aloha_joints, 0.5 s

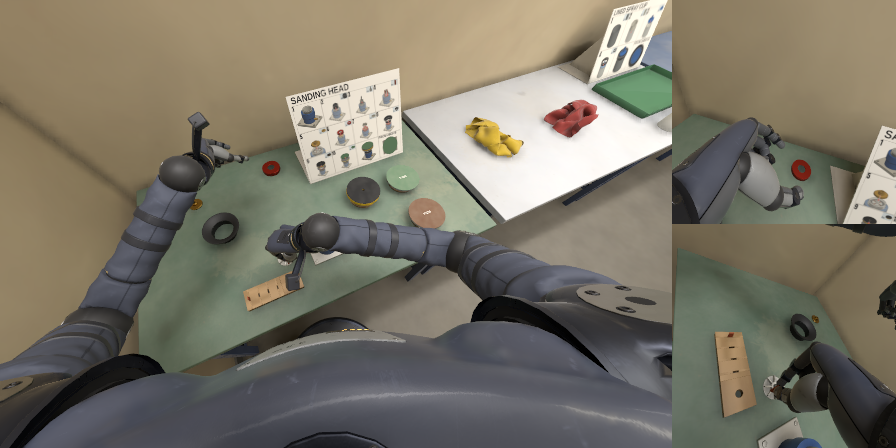R joints 35 18 -73 116 28 -72 20, 345 90 113, -1 0 -100, 46 89 0, 0, tips 15 42 124, 17 55 125, 6 45 63, -10 42 56, -22 41 51. L joints 25 34 -28 110 11 -66 100, 628 201 242, 53 -53 -66, -71 -71 0, 40, tips 15 -9 124, 15 -84 125, 6 -43 74, -10 -40 66, -21 -39 60. Torso joints 856. Base. Camera 115 -10 689, 48 -7 -87, -14 -99 0
[0.443, 0.600, -0.490, 1.926, 0.184, -1.145, 1.745, 0.41, 0.015, -0.009, 0.124, 0.015, -0.084, 0.125, 0.006, -0.043, 0.074, -0.010, -0.040, 0.066, -0.021, -0.039, 0.060, 0.604, 0.306, -1.266, 2.021, 0.491, -1.248, 0.345, 0.00, 0.015, 0.042, 0.124, 0.017, 0.055, 0.125, 0.006, 0.045, 0.063, -0.010, 0.042, 0.056, -0.022, 0.041, 0.051, 0.856, 0.000, 0.000, 0.000]

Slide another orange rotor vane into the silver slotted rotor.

[0.442, 0.600, -0.490, 1.924, 0.182, -1.143, 1.746, 0.41, 0.014, -0.009, 0.124, 0.015, -0.084, 0.125, 0.006, -0.043, 0.074, -0.010, -0.041, 0.066, -0.021, -0.039, 0.060, 0.551, 0.371, -1.165, 2.135, 0.321, -1.417, 0.619, 0.00, 0.016, 0.052, 0.121, 0.018, 0.044, 0.121, 0.006, 0.045, 0.063, -0.010, 0.042, 0.056, -0.021, 0.041, 0.052, 0.856, 0.000, 0.000, 0.000]
